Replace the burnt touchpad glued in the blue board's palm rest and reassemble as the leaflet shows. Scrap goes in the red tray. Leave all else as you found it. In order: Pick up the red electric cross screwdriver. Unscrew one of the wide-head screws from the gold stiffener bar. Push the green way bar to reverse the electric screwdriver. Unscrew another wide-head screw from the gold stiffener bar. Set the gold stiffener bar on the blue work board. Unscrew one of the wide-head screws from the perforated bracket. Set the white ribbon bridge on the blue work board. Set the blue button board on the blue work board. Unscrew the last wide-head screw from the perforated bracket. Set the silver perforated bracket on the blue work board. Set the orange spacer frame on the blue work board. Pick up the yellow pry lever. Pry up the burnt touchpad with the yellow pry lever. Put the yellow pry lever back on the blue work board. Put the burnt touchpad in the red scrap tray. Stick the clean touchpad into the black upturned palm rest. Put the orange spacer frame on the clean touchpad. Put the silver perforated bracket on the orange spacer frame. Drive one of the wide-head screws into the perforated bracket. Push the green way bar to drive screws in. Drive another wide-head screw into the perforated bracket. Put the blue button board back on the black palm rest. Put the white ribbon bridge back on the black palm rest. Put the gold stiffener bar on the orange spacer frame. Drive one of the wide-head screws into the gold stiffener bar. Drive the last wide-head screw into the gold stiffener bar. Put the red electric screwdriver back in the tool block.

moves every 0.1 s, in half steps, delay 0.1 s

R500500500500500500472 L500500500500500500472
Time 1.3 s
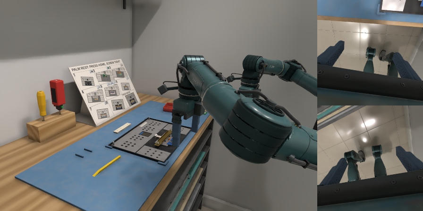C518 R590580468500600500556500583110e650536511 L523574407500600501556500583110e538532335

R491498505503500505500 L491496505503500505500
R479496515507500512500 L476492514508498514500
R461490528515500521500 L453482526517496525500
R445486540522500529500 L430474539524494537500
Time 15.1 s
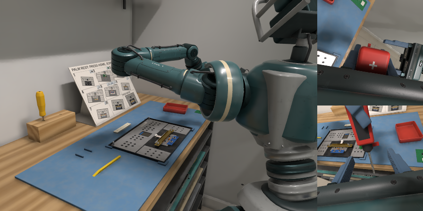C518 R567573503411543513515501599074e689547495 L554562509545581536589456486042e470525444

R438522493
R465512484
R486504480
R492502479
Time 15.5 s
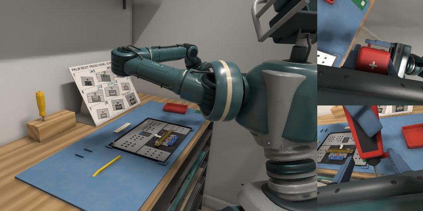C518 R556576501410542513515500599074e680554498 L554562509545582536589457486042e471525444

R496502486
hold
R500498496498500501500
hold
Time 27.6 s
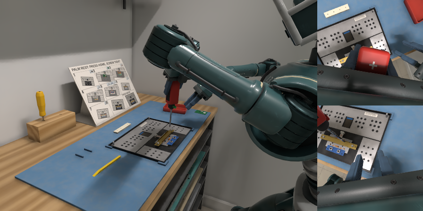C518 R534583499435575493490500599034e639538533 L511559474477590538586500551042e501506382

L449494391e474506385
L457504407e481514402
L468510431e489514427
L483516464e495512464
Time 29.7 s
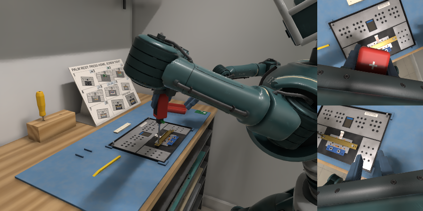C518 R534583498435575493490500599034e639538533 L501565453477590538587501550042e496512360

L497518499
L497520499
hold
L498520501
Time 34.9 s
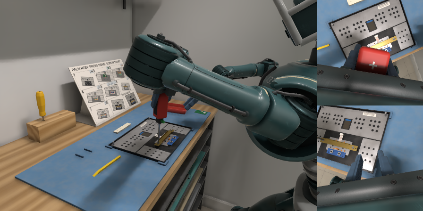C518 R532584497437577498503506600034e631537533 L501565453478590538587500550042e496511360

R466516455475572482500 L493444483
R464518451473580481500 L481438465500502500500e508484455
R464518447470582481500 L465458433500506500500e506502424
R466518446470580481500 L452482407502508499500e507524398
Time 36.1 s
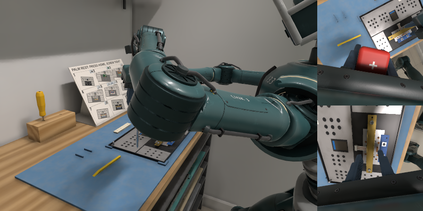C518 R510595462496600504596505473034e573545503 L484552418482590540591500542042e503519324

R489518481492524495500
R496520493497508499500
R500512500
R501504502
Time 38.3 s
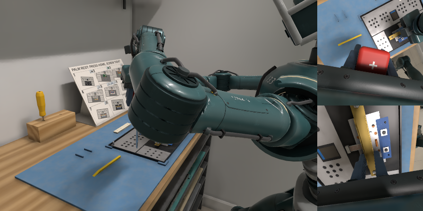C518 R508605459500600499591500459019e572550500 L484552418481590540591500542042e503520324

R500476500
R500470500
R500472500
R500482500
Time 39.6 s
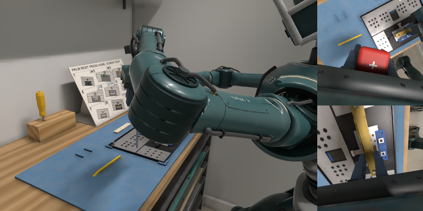C518 R513598466500600500591500459019e577547507 L484552418482590540591500542042e503520324

R571500597
R574500601
R575500600
R575498600
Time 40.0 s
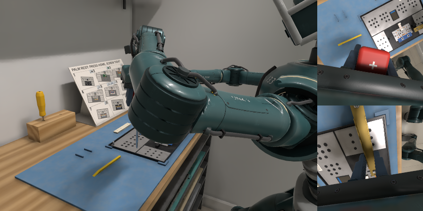C518 R528598487500600499591500459019e595547522 L484552418482590540591500542042e503520324

R574500598
R569510594
R562524584
R539540554
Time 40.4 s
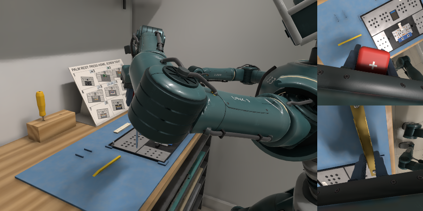C518 R545600511500600499591500459019e620547531 L484552418482590540591500542042e503520324

R516550523
R503542505
R500524500502500499515
R502510499
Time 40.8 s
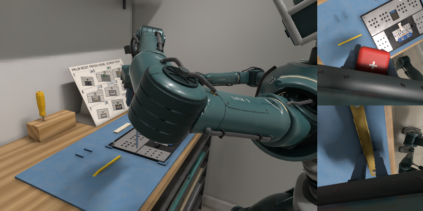C518 R548608516500600499591500459019e622550531 L484552418482590540591500542042e503520324

R500504500
R500502500
hold
hold
R500484500
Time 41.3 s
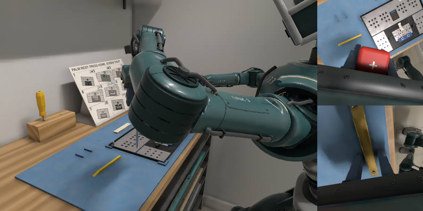C518 R549609515500600500591500459034e622550531 L484552418481590540591500542042e503520324

R496464498500500500518
R483444482
R467442464
R443460439
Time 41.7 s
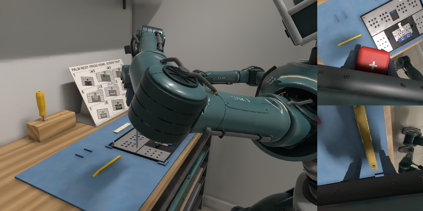C518 R546601513500600500591500459049e618547531 L484552418481590540591500542042e503520324

R424484419
R416498410
R416498410
R416498410
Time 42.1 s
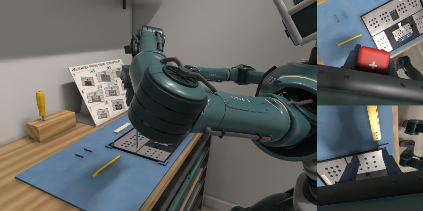C518 R530598496501600500591499459052e597547523 L484552418481590540591500542042e503520324

R416498410
R418498412
R421498414
R436506431
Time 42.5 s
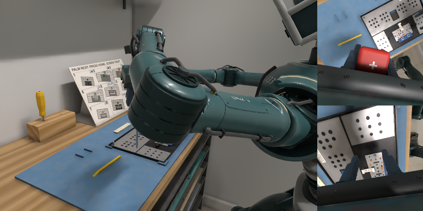C518 R513597476501600500591499459052e577547508 L484552418481590540591500542042e503520324

R455514452
R478518478
R493518492
R500512500
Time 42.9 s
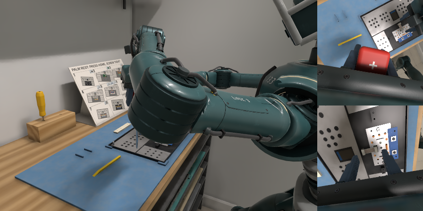C518 R505600468501600500591499459052e572548501 L484552418481590540591500542042e503520324

R500504500
hold
hold
R500516500498500501500
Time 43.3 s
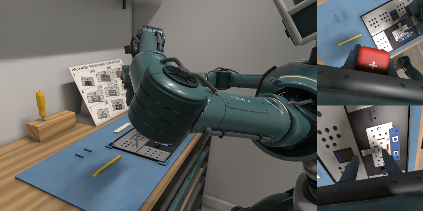C518 R505601467500600500591500459052e572548501 L484552418481590540591500542042e503520324

R500532500
R500532500
R500522500
R500512500
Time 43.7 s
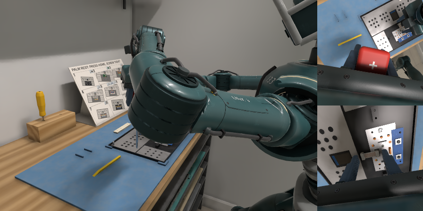C518 R505606467500600499591500459052e572550501 L484552418481590540591500542042e503520324

hold
hold
R500498500500500500460
R500498500500500500460
R500500500500500500460
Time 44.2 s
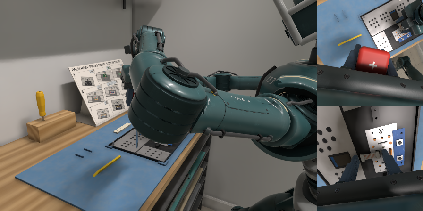C518 R505607467500600499591500459049e572551501 L484552418481590540591500542042e503520324

R500500500501500502460
hold
R500500500502500503500
R500500500502500508500
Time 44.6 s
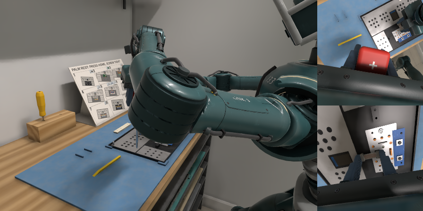C518 R505607467500600500591500459040e572551501 L484552418481590540591500542042e503520324

R500500500503500510500
R500498500504500511500
R500498500506500510500
R500498500506500510500
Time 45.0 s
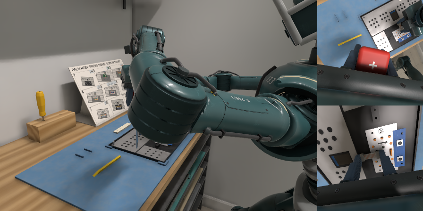C518 R505607467494600501591506459040e574551503 L484552418482590540591500542042e503520324

R498498501
R498494501
R498490501501500502500
R500484500499500498500
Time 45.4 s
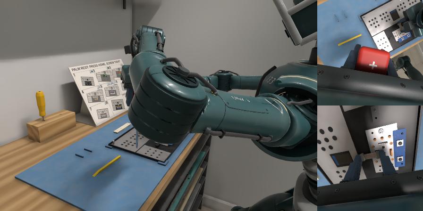C518 R504606467491600503591509459040e574550504 L484552418481590540591500542042e503520324

R502478499495500491500
R502474499494500490500
R500478500494500490500
R500484500498500492500
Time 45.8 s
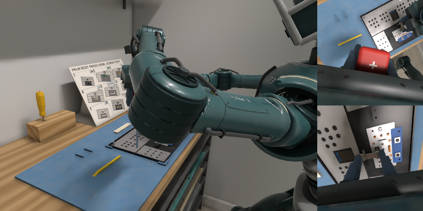C518 R505602467497600500591503459040e573548502 L484552418481590540591500542042e503520324

R500490500
hold
hold
hold
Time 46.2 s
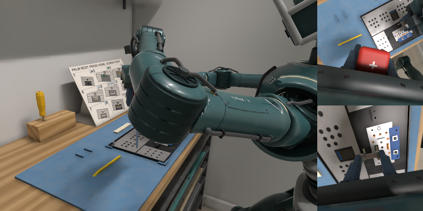C518 R505600467500600500591500459040e572547501 L484552418481590540591500542042e503520324

R511500519
R526500540
R541500569
R554500591499500498500
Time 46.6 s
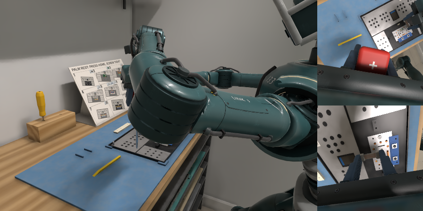C518 R509600476499600500591501459040e578548508 L484552418482590540591500542042e503520324

R564500604
R567502609
R568504611
R563510602
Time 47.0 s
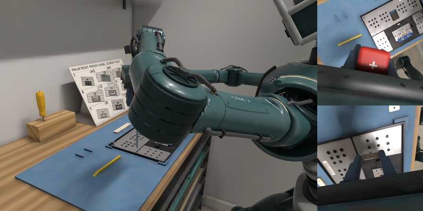C518 R523600499500600499591500459040e595548522 L484552418482590540591500542042e503520324

R545530571
R524546537
R508544514
R500526504500500500512
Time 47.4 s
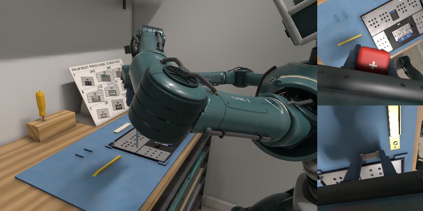C518 R529607509500600499591500459040e603550526 L484552418481590540591500542042e503520324

R500512500
hold
hold
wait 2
R500482500
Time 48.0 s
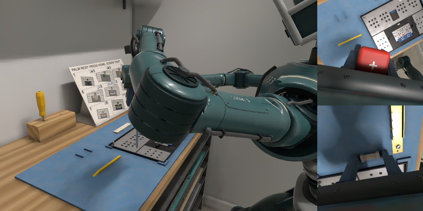C518 R529609509500600499591500459052e603551525 L484552418481590540591500542042e503520324

R500464496500498500540
R496448481500484500540
R494444462500466500540
R488460437500442500500
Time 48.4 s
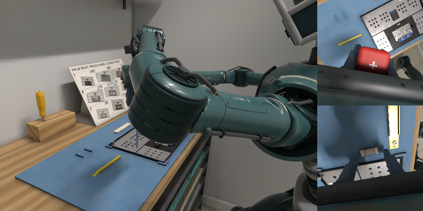C518 R529601507500600499594500466067e601547525 L484552418481590540591500542042e503520324

R485484416500424500500
R483498408500416500500
R484498407500414500500
R484498407500414500500
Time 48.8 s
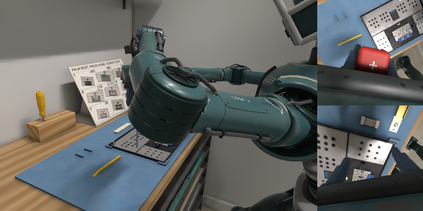C518 R526598491500600499599500514094e595546522 L484552418481590540591500542042e503520324

R484498407500414500500
R483498408500416500500
R483498412500420500500
R487506431498436501500
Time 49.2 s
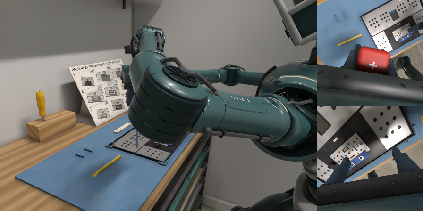C518 R523597471500600500571500571094e584546515 L484552418481590540591500542042e503520324

R492512451497456499500
R496518474499476498500
R499518491500492500500
R500512500
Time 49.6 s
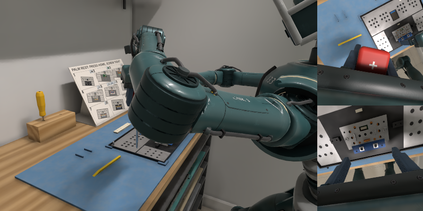C518 R521599460501600499542500591094e578547509 L484552418481590540591500542042e503520324

hold
hold
R500516500
R500530500
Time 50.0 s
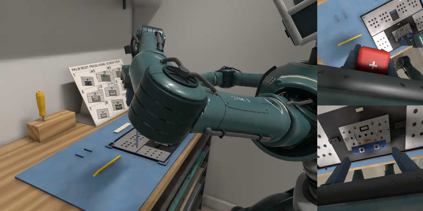C518 R521601460500600499541501591094e579547509 L484552418481590540591500542042e503520324

R502534499
R500528500501500502500
R500522500
R500516500
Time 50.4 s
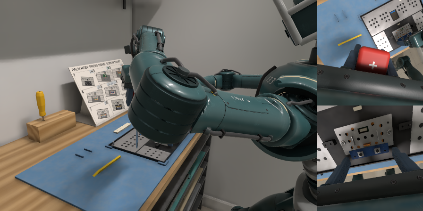C518 R521607460500600499541501591094e579551509 L484552418481590540591500542042e503520324

R500508500
R500504500500500500460
R500504500500500500460
R500504500500500500460
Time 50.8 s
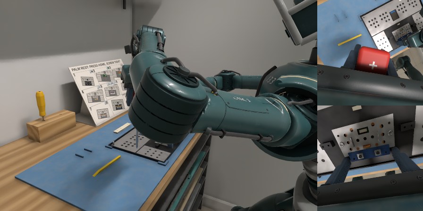C518 R521609460500600499541501591085e579551509 L484552418481590540591500542042e503520324

R500506500500500500490
R500504500500500500490
R500504500498500501490
R500504500497500502500
R500502500495500503500
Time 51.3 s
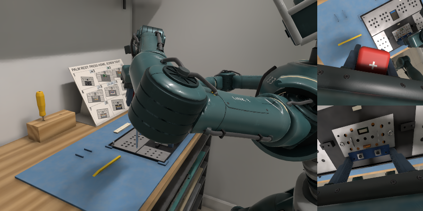C518 R521609460499600499541501591083e579551509 L484552418481590540591500542042e503520324

hold
R500502500495500503500
hold
R500500500
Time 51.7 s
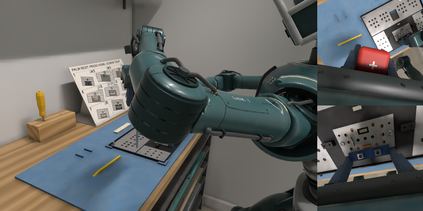C518 R521608460498600496541504591083e580552510 L484552418481590540591500542042e503520324

R500498500502500499500
R500496500505500497500
R502490499507500496500
R500474500
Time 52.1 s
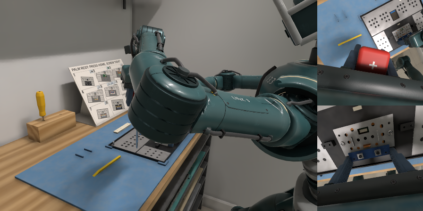C518 R521607460499600499541501591083e579551509 L484552418481590540591500542042e503520324

R500460500
R502464499
R500474500
R500488500
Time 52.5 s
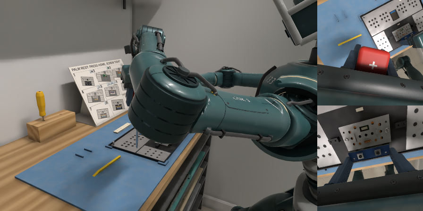C518 R521601460500600500541500591083e579548509 L484552418481590540591500542042e503520324

hold
hold
R501500518
R502500538
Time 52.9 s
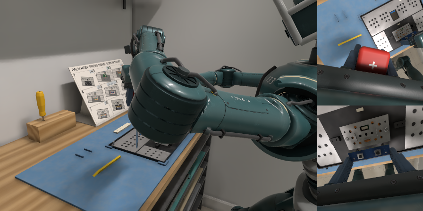C518 R521600461500600500541500591083e579547510 L484552418481590540591500542042e503520324

R501500569
R503498591
R503498607
R503500615
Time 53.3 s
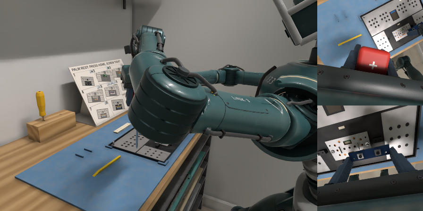C518 R521600479500600500541501591083e587546517 L484552418481590540591500542042e503520324

R503500619
R504500621
R504498621500500500500
R504500616
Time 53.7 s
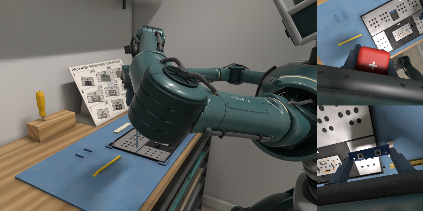C518 R522600505500600499541501591083e595545522 L484552418481590540591500542042e503520324

R502510610
R504524597
R503538563
R501544525
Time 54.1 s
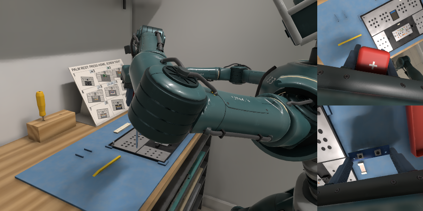C518 R522604525500600499542501591083e597546524 L484552418481590540591500542042e503520324

R499536503
R500524500500500500511
hold
hold
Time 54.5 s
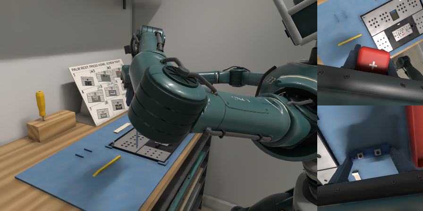C518 R522610525500600499541501591093e597549523 L484552418481590540591500542042e503520324

hold
hold
hold
R503484501 L511500519
R505462497500498504460 L522504541500498500500
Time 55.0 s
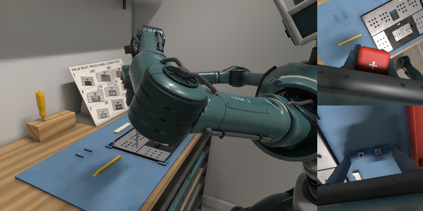C518 R522609526500600500541500591094e597549523 L484552418481590540591500542042e503520324

R510442478503486521460 L532506562
R518436457507476535460 L540508576500496500500e481468570
R527438440509468546460 L546508586e483462582
R530444429508462553460 L548508588500496500500
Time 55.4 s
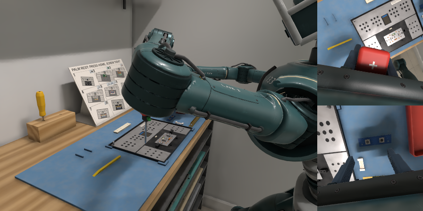C518 R526596518477597502526504596065e613545530 L492555435481590539590500544042e499513340

R533450422510460557500 L548510588500496500500
R532452425509462555500 L554512598502494499500
R529456434508466549500 L558512610502494499500e505474618
R519470454505474532500 L561512615500496500500e517474627
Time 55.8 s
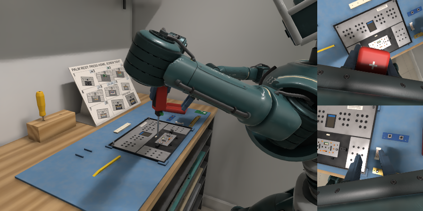C518 R532586504444583498500503600034e630546533 L502557454480590539588499547042e497510356

R511484472503484517500 L559514611501496502500e525484625
R505494488501494509500 L547518591501496502500e525496601
L534522566
L519520535502498499500
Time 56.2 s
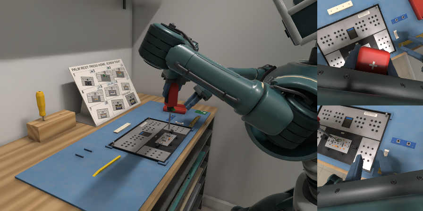C518 R534583499434575493490500600034e639546533 L513562477478590538587500550042e502507385

L506518510
L500508500
hold
hold
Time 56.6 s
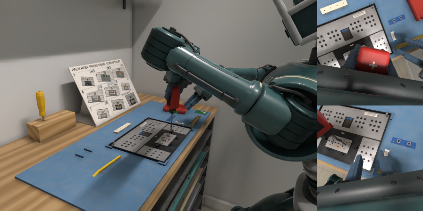C518 R534583499434575493491500600034e639546533 L514564478478590538586499550042e502508387

L499498498
hold
hold
L502506499
L502514499498500501500
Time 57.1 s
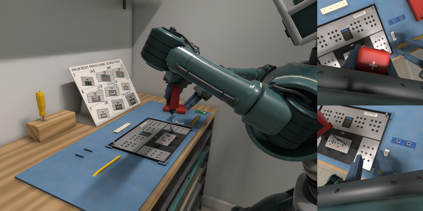C518 R534583499434575493491501600034e639546533 L514564478478590538586499550042e502508387

L499516498
L499514498
L499516498
L500516500
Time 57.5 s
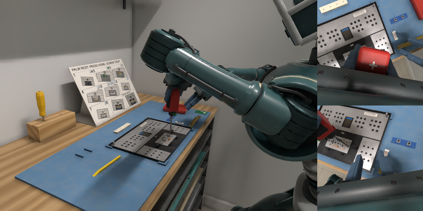C518 R534583499434575493491501600034e639546533 L514568478478590538586500550042e501510388

L500516500
hold
hold
R498500501
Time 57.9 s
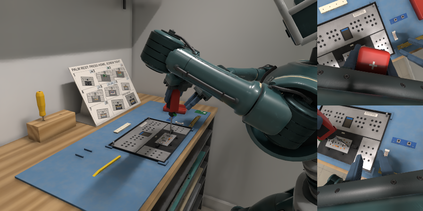C518 R534583499434575493491500600034e639546533 L514567478478590538586500550042e502510388

hold
hold
L499518498
hold
